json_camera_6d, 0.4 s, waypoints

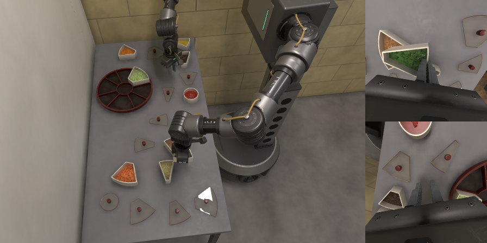R -56 -273 1551, 1 54 84, -69 61 -39, 22. L 1 162 1256, 0 54 84, -2 84 -54, 3. Base. Camera 1257, 0 -54 -84
{"right": {"position": [-0.056, -0.273, 1.551], "rotation": [0.723, 0.577, -0.379, -0.690, 0.609, -0.390], "gripper": 0.022}, "left": {"position": [0.001, 0.162, 1.256], "rotation": [1.000, 0.011, -0.013, -0.016, 0.839, -0.544], "gripper": 0.003}, "base": [0.000, 0.000, 0.000]}

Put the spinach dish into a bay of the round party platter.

{"right": {"position": [-0.057, -0.274, 1.551], "rotation": [0.728, 0.577, -0.371, -0.686, 0.610, -0.397], "gripper": 0.022}, "left": {"position": [0.001, 0.162, 1.255], "rotation": [1.000, 0.002, -0.007, -0.005, 0.841, -0.541], "gripper": 0.000}, "base": [0.000, 0.000, 0.004]}
